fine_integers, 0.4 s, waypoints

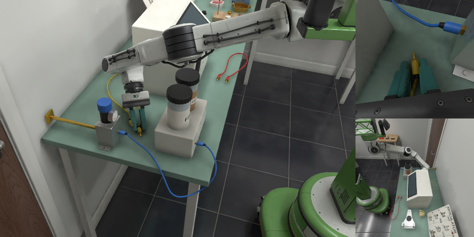R 823 -34 879, -19 66 -73, 96 27 0, 21. Base. Camera 703 765 1644, -1 -74 -67, -100 -2 4
82331,-3381,87911,-14925,-19756,-5896,2052,0,0,0

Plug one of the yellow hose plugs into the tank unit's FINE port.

82340,-3394,87895,-14937,-19772,-5895,185,-10,-23,1
